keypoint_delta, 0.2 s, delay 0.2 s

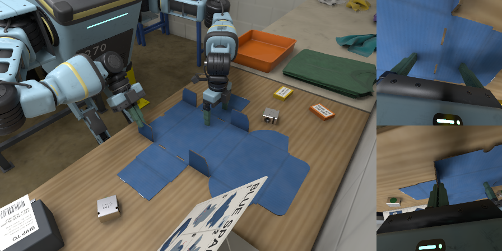R -177 528 596, 40 86 -33, 64 0 77, 2. L 85 580 693, 0 100 0, 64 0 77, 105. Base. Camera 595, -2 68 74, 100 4 0

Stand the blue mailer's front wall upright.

R545478463451526543446527536 L499521498504497509499503502 B500500500
